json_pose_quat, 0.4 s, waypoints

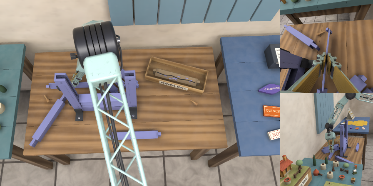R 883 204 69, -12 53 -84, 95 -18 -25, 5. Camera 215 -14 1428, 36 -8 -93, -22 -98 0
{"arm": {"position": [0.883, 0.204, 0.069], "rotation": [0.258, -0.760, -0.585, -0.119], "gripper": 0.005}}

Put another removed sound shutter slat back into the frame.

{"arm": {"position": [0.856, 0.148, 0.221], "rotation": [0.260, -0.759, -0.586, -0.116], "gripper": 0.000}}
